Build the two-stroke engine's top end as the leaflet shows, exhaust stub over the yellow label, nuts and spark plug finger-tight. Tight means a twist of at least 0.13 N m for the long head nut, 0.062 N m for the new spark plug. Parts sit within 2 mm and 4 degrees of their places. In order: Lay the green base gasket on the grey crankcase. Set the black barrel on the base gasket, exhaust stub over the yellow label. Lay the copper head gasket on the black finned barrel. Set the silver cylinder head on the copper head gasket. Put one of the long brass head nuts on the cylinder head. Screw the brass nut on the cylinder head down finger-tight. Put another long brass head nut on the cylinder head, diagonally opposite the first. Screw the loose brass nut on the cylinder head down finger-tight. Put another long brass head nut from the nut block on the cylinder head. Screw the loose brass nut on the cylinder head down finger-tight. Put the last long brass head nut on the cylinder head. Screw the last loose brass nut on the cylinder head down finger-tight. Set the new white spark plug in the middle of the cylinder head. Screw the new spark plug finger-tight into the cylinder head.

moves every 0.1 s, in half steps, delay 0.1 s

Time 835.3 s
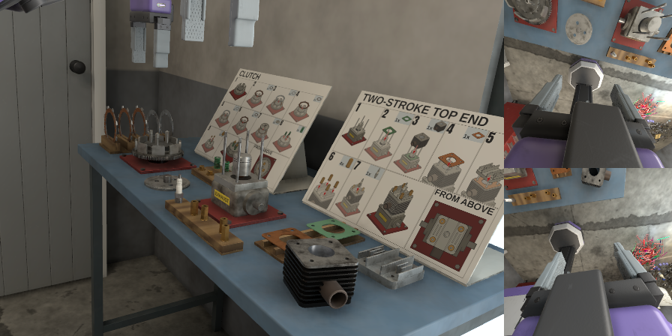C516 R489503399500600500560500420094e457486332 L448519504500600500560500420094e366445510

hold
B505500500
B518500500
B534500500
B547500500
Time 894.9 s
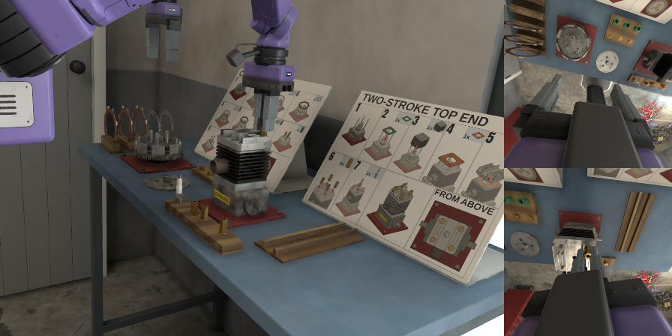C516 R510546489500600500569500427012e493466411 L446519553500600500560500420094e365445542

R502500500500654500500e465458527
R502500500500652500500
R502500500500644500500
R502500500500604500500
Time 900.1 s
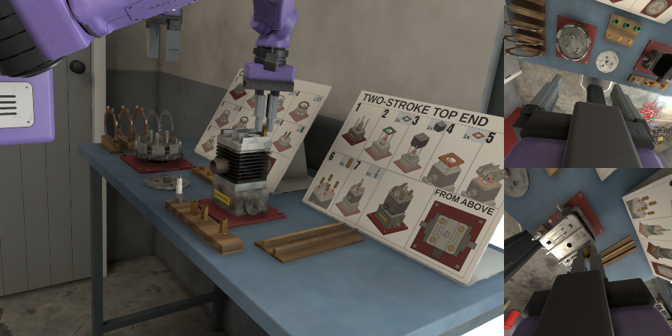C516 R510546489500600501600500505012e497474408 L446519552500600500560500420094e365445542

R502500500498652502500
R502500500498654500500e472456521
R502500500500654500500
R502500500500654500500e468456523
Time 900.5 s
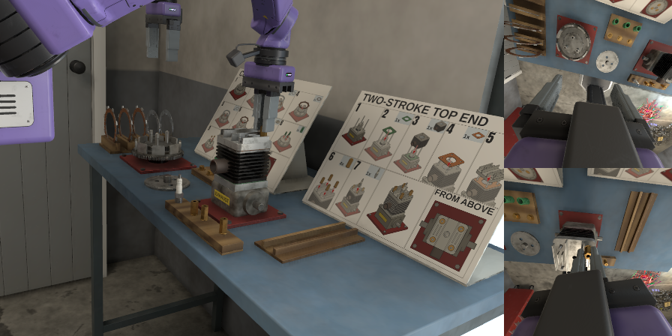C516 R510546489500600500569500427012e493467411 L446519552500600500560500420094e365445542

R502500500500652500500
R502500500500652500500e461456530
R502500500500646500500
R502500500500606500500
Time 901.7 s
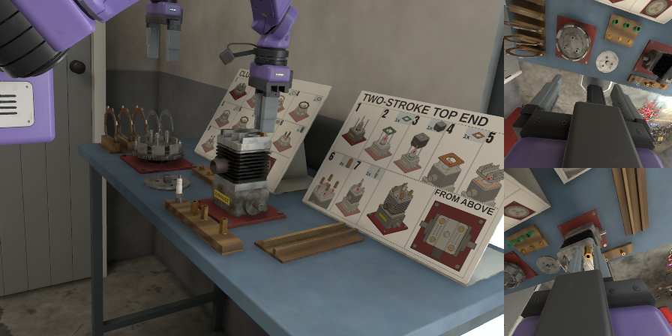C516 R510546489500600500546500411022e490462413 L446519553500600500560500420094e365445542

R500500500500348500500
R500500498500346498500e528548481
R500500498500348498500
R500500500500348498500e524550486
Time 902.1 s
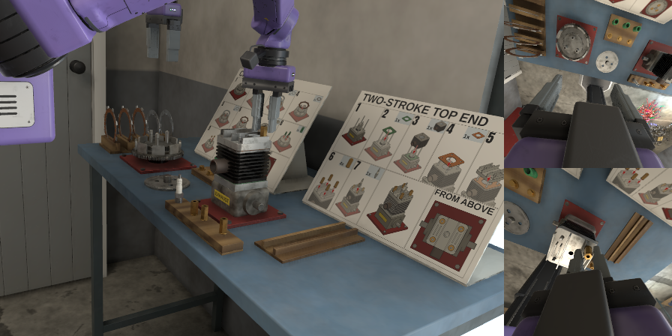C516 R510546489500600500598500479022e495470409 L446519553500600500560500420094e365445542

R500500500500348500500
R500500500500348500500
R502500500500346500500e515542491
R500500500500346498500
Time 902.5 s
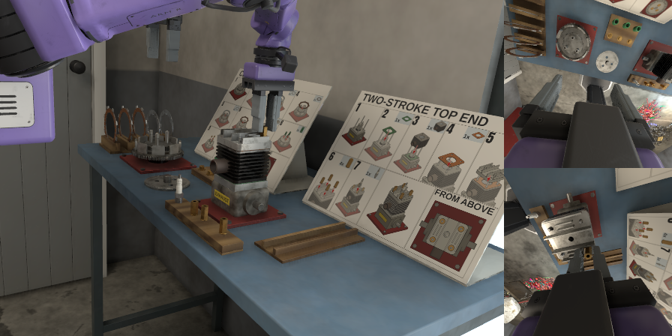C516 R510546489500600500579500561022e499478407 L446519553500600500560500420094e365445542

R500500500500346498500e515548495
R500500500500348500500
R500500500500348500500
R500500500500348500500e508540497
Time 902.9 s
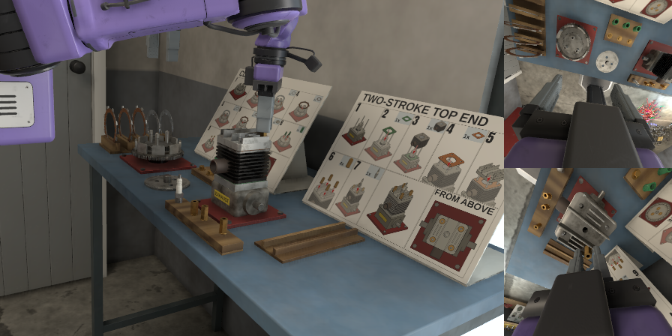C516 R510546489500600500504500600022e501485406 L446519553500600500560500420094e365445542

R500500500500346500500
R500500500500346500500e507544495
R500500500500346500500
R500500500502348500500
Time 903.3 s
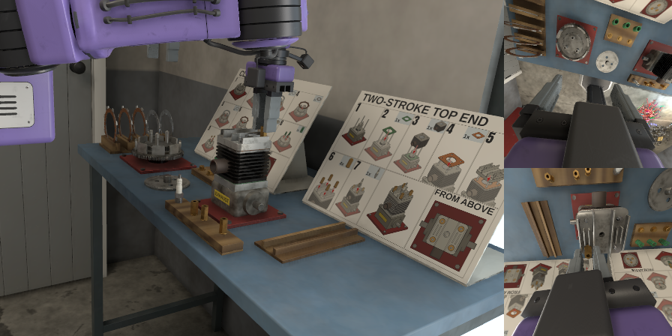C516 R510546489500600500426500567022e502491406 L446519553500600500560500420094e365445542

R500500500502356500500e504538500
R500500500500396500500
R500500498500442500500
hold
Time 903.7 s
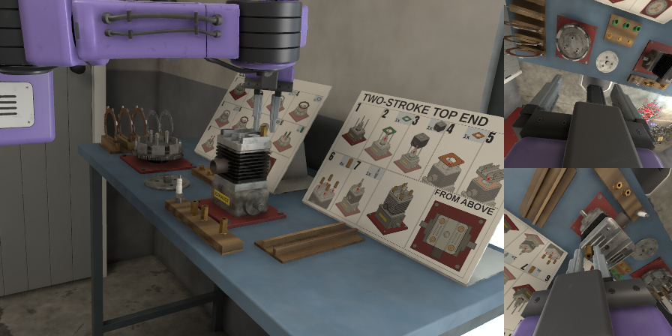C516 R510546489500600500400500500022e503497406 L446519553500600500560500420094e365445542

hold
R498500500
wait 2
R500500500500548500478
R500500500500598500500e498478498
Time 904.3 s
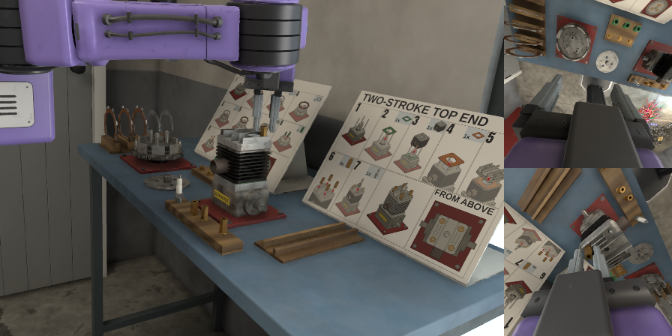C516 R510546489500600500400500495022e503498406 L446519553500600500560500420094e365445542

R500500500500636500500
R502500500500650500500
R502500500500652500500e494460497
R502500500500654500500
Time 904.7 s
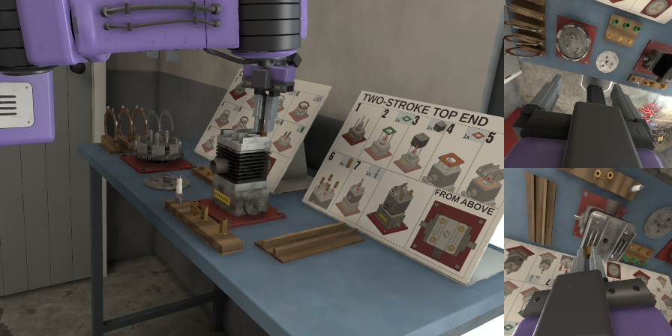C516 R510546489500600500416500554012e503493405 L446519553500600500560500420094e365445542

R502500500498654500500e494464503
R502500500498654500500
R502500500498652500500e491462505
R502500500500652500500
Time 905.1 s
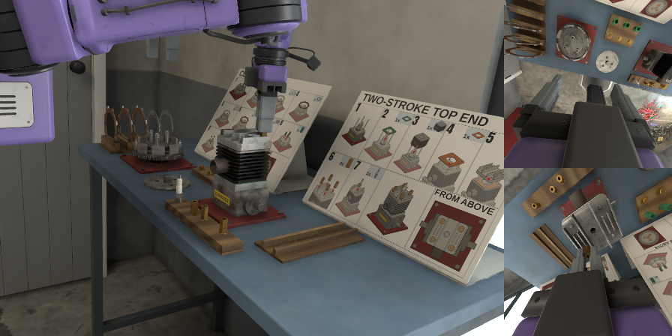C516 R510546489500600500488500599012e502487406 L446519553500600500560500420094e365445542

R502500500500652500500e487460505
R502500500500654500500
R502500500500654500500e485460509
R502500500500654502500
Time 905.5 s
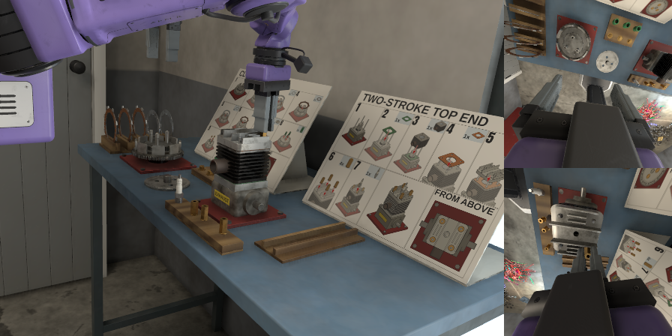C516 R510546489500600500568500573012e500480406 L446519553500600500560500420094e365445542

R502500500500654502500
R502500500500654502500e480456514
R502500500500652500500
R502500500500652500500e476458516
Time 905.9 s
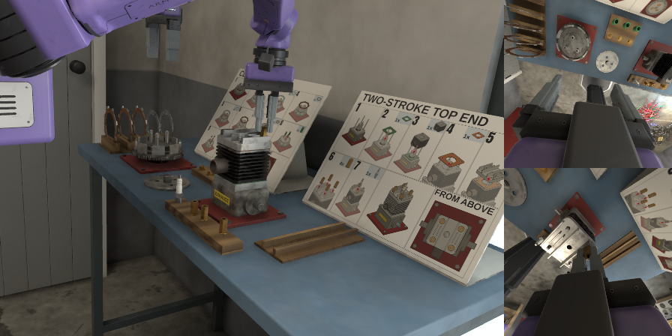C516 R510546489500600500600500494012e496473408 L446519553500600500560500420094e365445542

R502500500500652500500
R502500500500654500500e470456521
R502500500500654500500
R500500500500654502500e465456527
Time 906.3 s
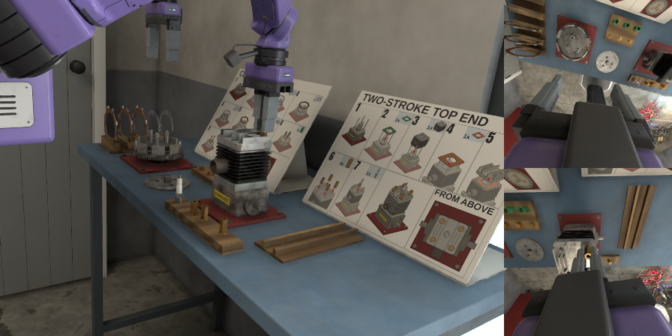C516 R510546489500600500560500420012e492465411 L446519553500600500560500420094e365445542

R500500500500652502500
R502500500500644500500e461460530
R502500500500604500500
R502500500500550500510
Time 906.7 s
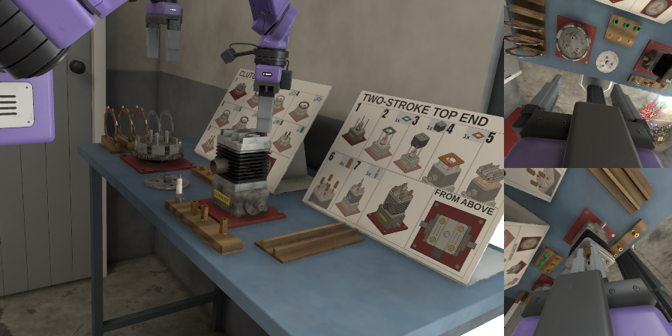C516 R510546489500600500478500402012e486458416 L446519553500600500560500420094e365445542

R502500500500472500500
R500500500500410500500e526524481
R500500500500368498500
R500500498500352498500e541544470
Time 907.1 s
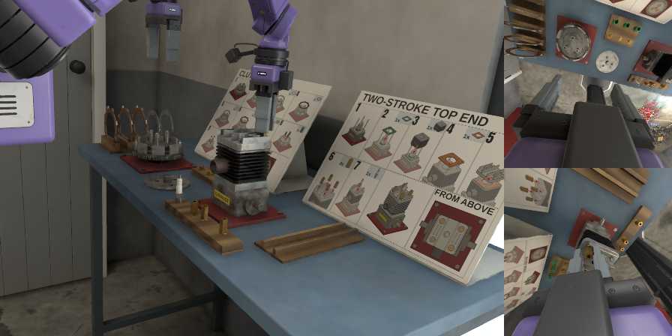C516 R510546489500600500474500403022e486458416 L446519553500600500560500420094e365445542

R500500500500348498500
R500500500500348500500e537550474
R500500500498348500500
R500500500500348500500e530550479
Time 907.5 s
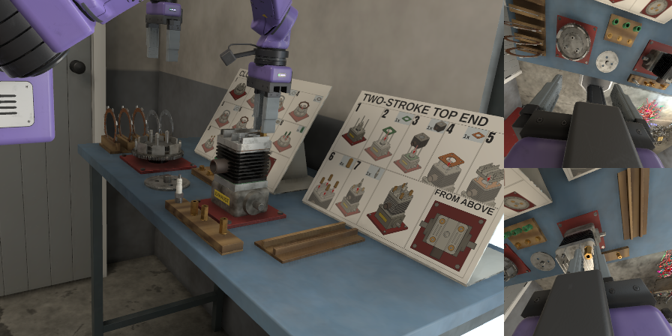C516 R510546489500600500556500417022e492465411 L446519553500600500560500420094e365445542

R500500500500346498500
R500500500500346498500e526550483
R500500500500346498500
R500500498500348500500e521550488
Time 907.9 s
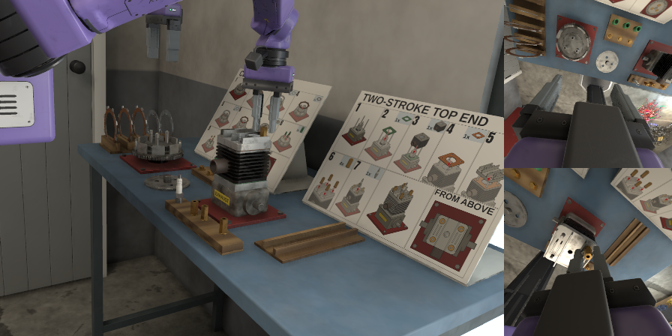C516 R510546489500600500599500490022e496473408 L446519553500600500560500420094e365445542

R500500500500348500500
R500500500500348500500
R500500500500348498500e513540491
R500500500500348500500
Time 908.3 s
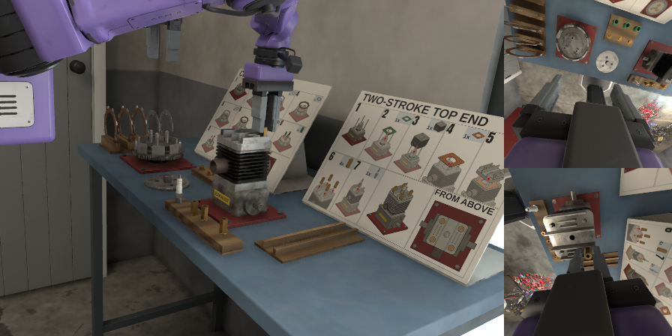C516 R510546489500600500572500569022e499480407 L446519553500600500560500420094e365445542

R500500500500346500500e513548495
R500500500500346500500
R500500500500346500500
R500500498500348498500e508542499
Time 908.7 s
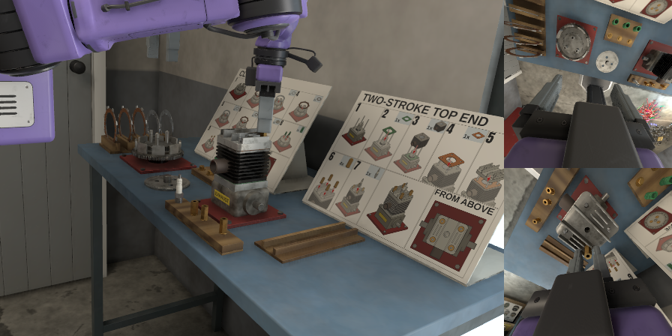C516 R510546489500600500493500600022e501487406 L446519553500600500560500420094e365445542

R500500500500348500500
R500500500502348500500
R500500500500346500500e504538500
R500500500500354500500
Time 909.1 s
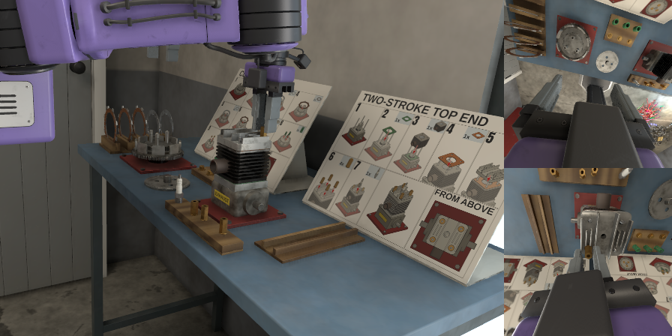C516 R510546489500600500419500559022e503493406 L446519553500600500560500420094e365445542

R500500500500394500500
R500500500500450500478
R500500500502528500500e500498498
R502500498500592498500
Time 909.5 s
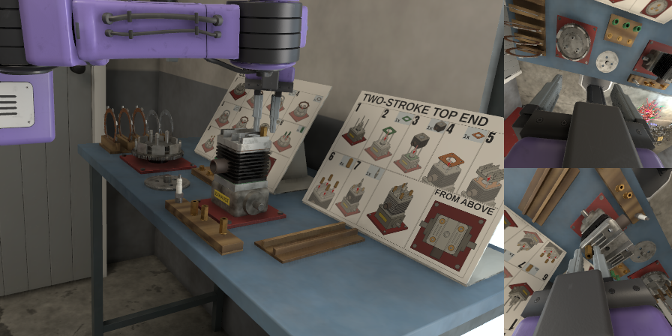C516 R510546489499600500400499497012e503498406 L446519553500600500560500420094e365445542

R502500498500634500500e498472500
R500500498500650500500
R500500498500654500500
R500500500500654500500e494460501
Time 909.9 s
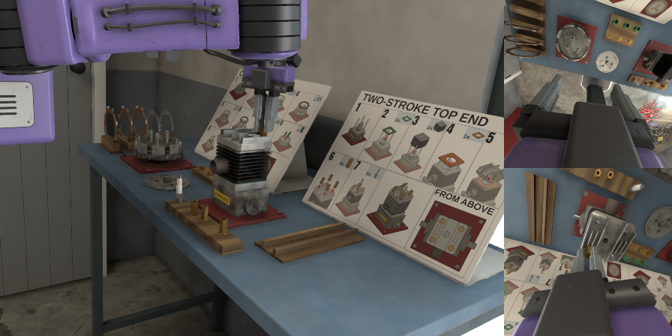C516 R510546489500600500416500555012e503494406 L446519553500600500560500420094e365445542

R500500500500654500500
R500500500500654502500e492462503
R500500500500654502500
R500500500500654502500e489460505
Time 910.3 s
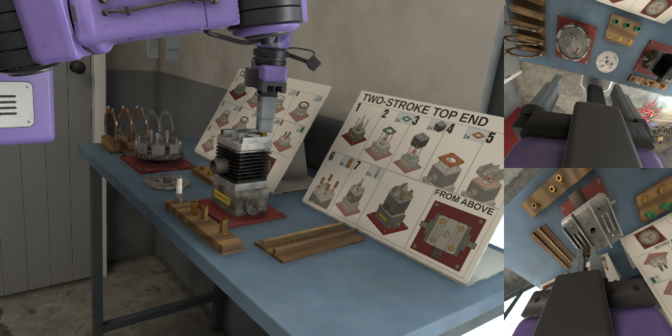C516 R510546489500600500488500599012e502487406 L446519552500600500560500420094e365445542

R500500500500654500500
R500500500500654500500e487460507
R500500500500652500500
R500500500500652502500e485462511
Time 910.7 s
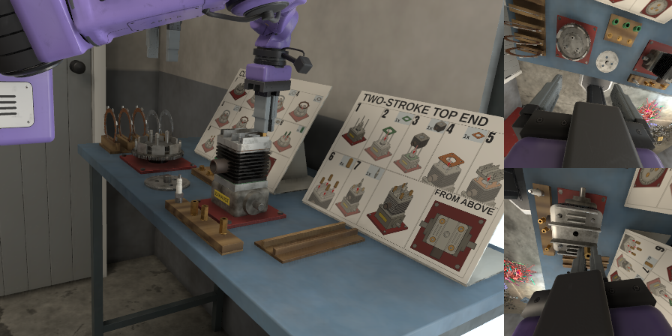C516 R510546489500600500569500572012e500480406 L446519552500600500560500420094e365445542

R500500500500654502500
R500500500500654502500e480458514
R502500500500654502500
R502500500500654500500e476456518
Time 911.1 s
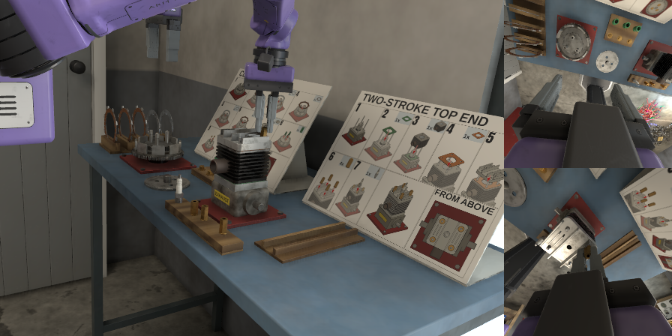C516 R510546489500600500600500494012e497473408 L446519552500600500560500420094e365445542

R502500500500654500500
R502500500500654500500e471456523
R502500500500652500500
R502500500500650500500e465456527
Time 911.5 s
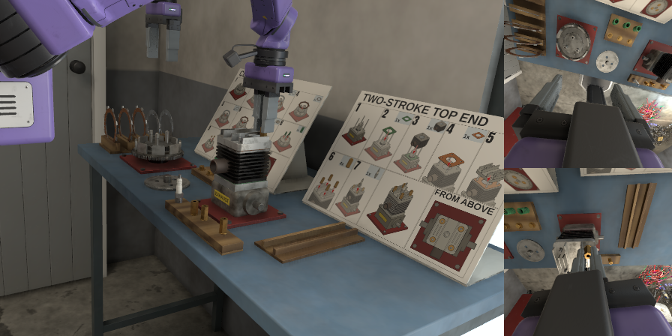C516 R510546489500600500559500419012e492465411 L446519553500600500560500420094e365445542

R502500500500634500500
R502500500500616500500
R502500500500590500500e476476520
R502500500500568500500
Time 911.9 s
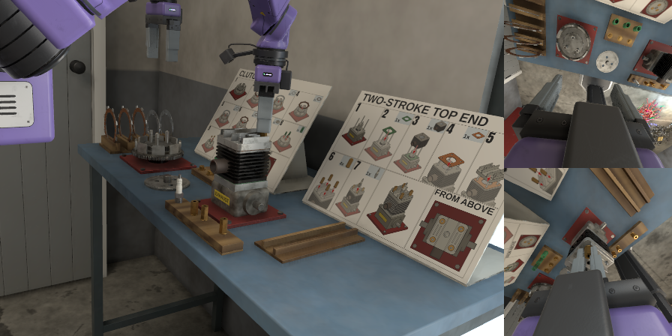C516 R510546489500600500484500401012e487459415 L446519553500600500560500420094e365445542

R502500500500542500500
R502500500500522500500
hold
hold
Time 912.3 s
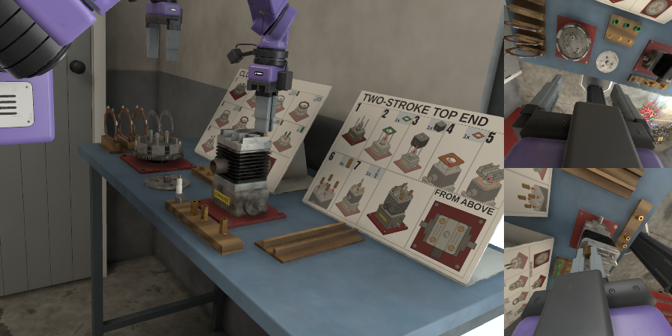C516 R510546489500600500456500410012e484456417 L446519553500600500560500420094e365445542

hold
R502500500500502500510
hold
hold
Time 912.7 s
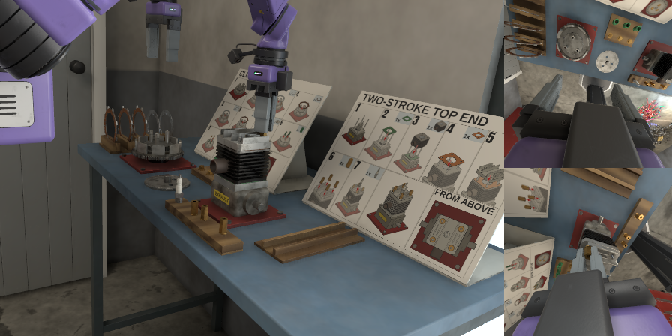C516 R510546489500600500455500411022e484456417 L446519553500600500560500420094e365445542

hold
R498494500
R498482500
R494456497500480500506
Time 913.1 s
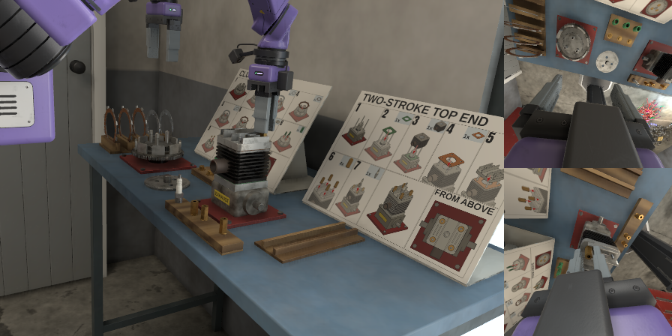C516 R510546489500600500454500411022e484456417 L446519553500600500560500420094e365445542

R483424490500442500500
R466408480500410500500e500484440
R447410468500396500500e503486428
R430434459500394500500e506494424
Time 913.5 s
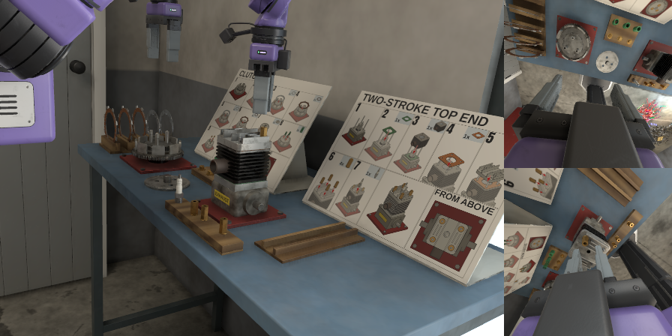C516 R507535488500600500485500401028e483454413 L446519553500600500560500420094e365445542

R419460451500394500500e506500424
R409496446498390500500e513512429
R405530444498382500500e523528436
R409564446498376500500e535546449
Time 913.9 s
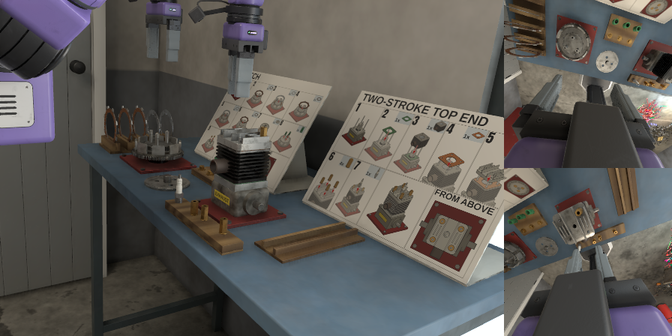C516 R494529480500600501544500410028e484453400 L446519553500600500560500420094e365445542

R419592451498370500500e544562464
R436614461498368500500e550574483
R454628473500366502500e552584499
R472634483500368502500e551590509
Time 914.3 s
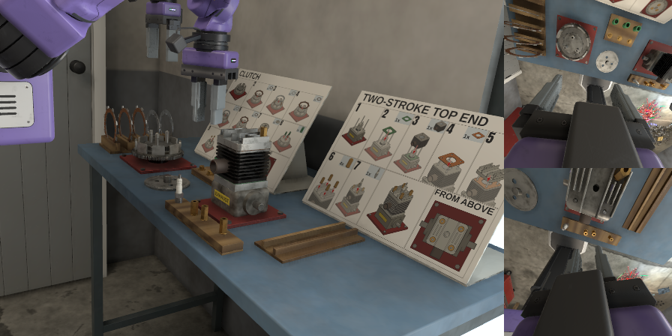C516 R481544472501600500593499463028e491462393 L446519552500600500560500420094e365445542

R485634490500372502500e547594517
R492624495500386500500e538588518
R496610498500406500500
R500588500502436500500
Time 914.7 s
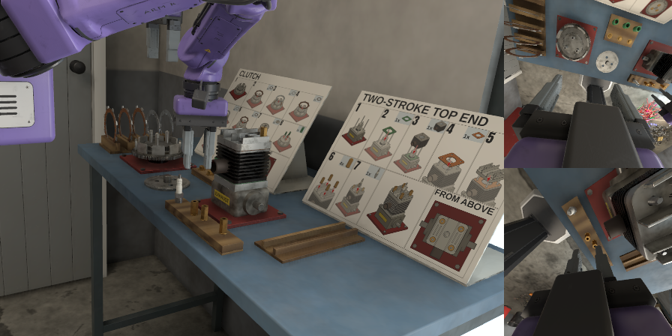C516 R479565471500600499595501533028e499477395 L446519553500600500560500420094e365445542

R500566498502464498500
R500542498
R500522500
R500508500500500500500
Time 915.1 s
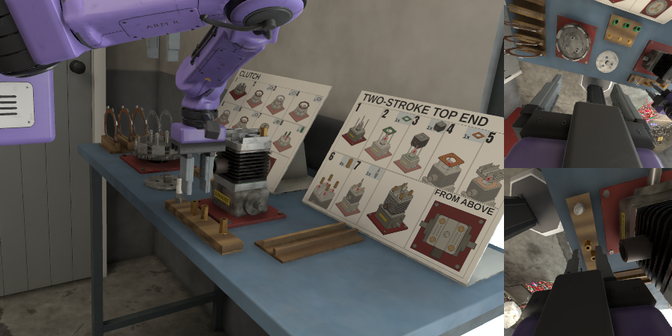C516 R478576470500600500585500552028e501484398 L446519553500600500560500420094e365445542

hold
hold
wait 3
R500512500500494500500
R500524502500488500500
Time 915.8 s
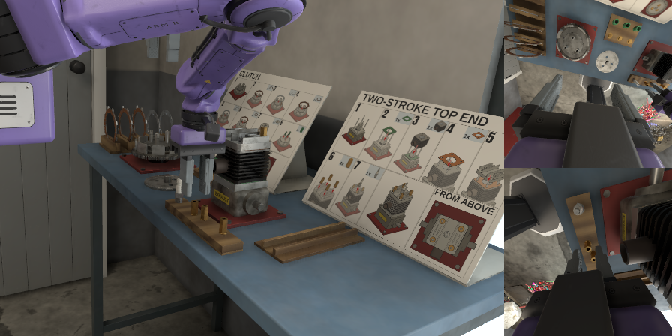C516 R479576470500600500585500552028e501485398 L446519553500600500560500420094e365445542

R500534502500488500500
R500534500e505524507
R498524500
hold
